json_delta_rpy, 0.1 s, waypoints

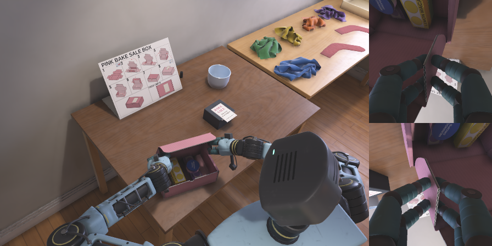R 534 -115 173, 72 30 -62, -17 95 26, 0, tips 19 -6 130, 19 9 131, -19 8 131, -19 -7 130. L 532 107 173, 72 -29 -63, 17 95 -26, 0, tips 18 7 130, 19 -7 131, -19 -8 131, -19 7 131. Base. Camera -85 322 1093, 61 -30 -73, -37 -93 7

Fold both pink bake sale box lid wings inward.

{"right": {"position": {"x": -22.0, "y": -1.0, "z": -29.2}, "rotation": {"roll": -1.0, "pitch": -16.9, "yaw": 1.9}, "thumb": {"thumb_x": 0.1, "thumb_y": 8.6, "thumb_z": -3.7}, "index": {"index_x": 0.0, "index_y": -12.9, "index_z": -6.7}, "middle": {"middle_x": 0.0, "middle_y": -11.9, "middle_z": -6.2}, "ring": {"ring_x": 0.0, "ring_y": 10.2, "ring_z": -4.9}}, "left": {"position": {"x": -21.4, "y": -0.1, "z": -30.1}, "rotation": {"roll": 1.5, "pitch": -16.7, "yaw": -1.5}, "thumb": {"thumb_x": 0.1, "thumb_y": -6.2, "thumb_z": -1.9}, "index": {"index_x": 0.0, "index_y": 11.4, "index_z": -5.3}, "middle": {"middle_x": 0.0, "middle_y": 13.0, "middle_z": -6.6}, "ring": {"ring_x": 0.0, "ring_y": -12.4, "ring_z": -6.0}}, "base": {"forward": 0.0, "left": 0.2, "turn_left": 0.0}}
